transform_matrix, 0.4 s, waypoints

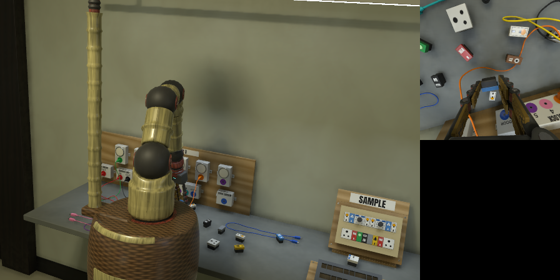R 669 162 89, 22 -8 -97, 36 93 0, 44. Base. Camera -1087 -596 968, 91 32 -27, 35 -93 8
matrix: -0.908 0.355 0.222 0.669 0.346 0.935 -0.083 0.162 -0.237 0.001 -0.972 0.089; gripper: 0.044
base: 0.000 0.000 0.000

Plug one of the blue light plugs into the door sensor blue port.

matrix: -0.692 0.704 0.163 0.643 0.682 0.711 -0.174 0.173 -0.238 -0.009 -0.971 0.087; gripper: 0.039
